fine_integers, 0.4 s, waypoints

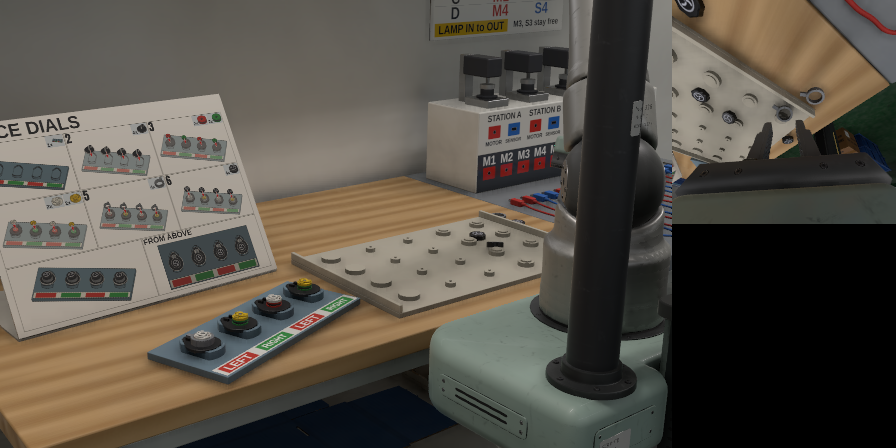R 349 -319 69, -10 38 -92, -79 -60 -16, 33. Base. Camera -608 863 507, 77 -56 -29, -59 -81 0
34864,-31901,6863,-25391,12112,3656,3272,0,0,0

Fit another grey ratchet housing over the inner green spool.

34418,-30613,3227,-25815,11556,3826,3272,6,3,-3
